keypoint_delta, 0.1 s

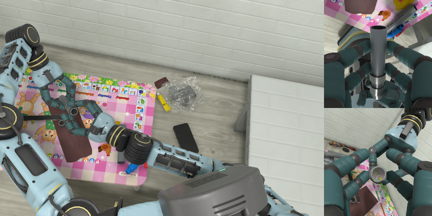R -155 974 526, -87 4 50, 40 -54 74, 21, tips 19 -19 131, 19 19 131, -19 19 131, -19 -19 131. L -186 1026 585, 48 78 -41, 78 -15 61, 14, tips 19 16 131, 19 -15 131, -19 -15 131, -19 15 131. Camera 1488, 9 87 49, 99 -10 0

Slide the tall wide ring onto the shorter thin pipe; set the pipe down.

R500500500494508489506492511t500492500i500509500m500503499r500498499 L500500500489502491510498508t500482493i500530483m500532481r500470482
